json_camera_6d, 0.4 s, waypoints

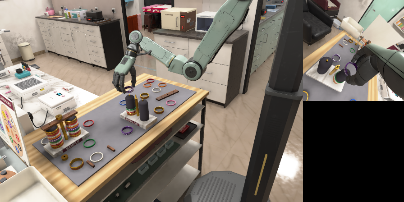R -126 -73 1158, 7 86 50, -65 42 -63, 54, tips 20 19 149, 28 92 150, 5 91 150, -16 86 145. Base. Camera 723, -7 -86 -51
{"arm": {"position": [-0.126, -0.073, 1.158], "rotation": [0.758, 0.282, -0.588, -0.649, 0.421, -0.634], "gripper": 0.054, "thumb": [0.020, 0.019, 0.149], "index": [0.028, 0.092, 0.150], "middle": [0.005, 0.091, 0.150], "ring": [-0.016, 0.086, 0.145]}, "base": [0.000, 0.000, 0.000]}

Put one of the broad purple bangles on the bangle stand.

{"arm": {"position": [-0.121, -0.029, 1.189], "rotation": [0.761, 0.282, -0.585, -0.645, 0.428, -0.633], "gripper": 0.039, "thumb": [0.019, 0.025, 0.148], "index": [0.027, 0.088, 0.149], "middle": [0.006, 0.090, 0.149], "ring": [-0.016, 0.087, 0.145]}, "base": [0.000, 0.000, 0.000]}
